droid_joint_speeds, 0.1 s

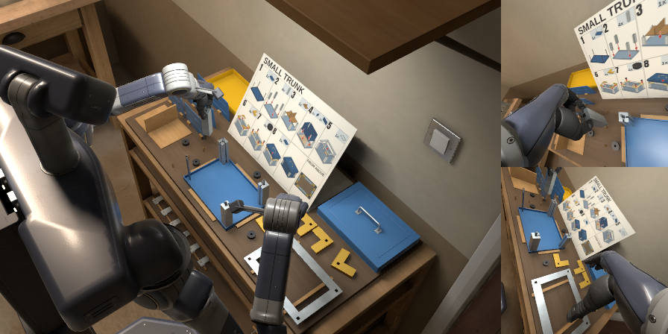R joints 58 49 -67 120 57 -89 2, 422 -148 217, 0 0 -100, 77 64 0, 96, tips 15 -12 123, 21 106 124, 4 106 125, -13 107 122, -28 104 102. L joints 60 59 -72 108 28 -98 60, 499 312 208, 0 0 -100, -84 -55 0, 8, tips 15 -31 124, 15 -63 125, 7 -44 63, -10 -42 56, -22 -41 51. Torso joints 655. Base. Camera -33 -646 1222, 38 53 -76, 81 -59 0

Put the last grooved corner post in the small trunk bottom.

[0.01, -0.02, -0.02, -0.01, -0.02, 0.01, -0.01, 0.00, 0.000, 0.000, 0.000, 0.000, 0.000, 0.000, 0.000, 0.000, 0.000, 0.000, 0.000, 0.000, 0.000, 0.000, 0.000, 0.44, 0.10, 0.14, 0.25, 0.82, 0.44, -1.18, 1.00, 0.000, 0.000, 0.000, 0.000, 0.000, 0.000, 0.000, 0.000, 0.000, 0.000, 0.000, 0.000, 0.000, 0.000, 0.000, 0.006, 0.000, 0.000, 0.00]
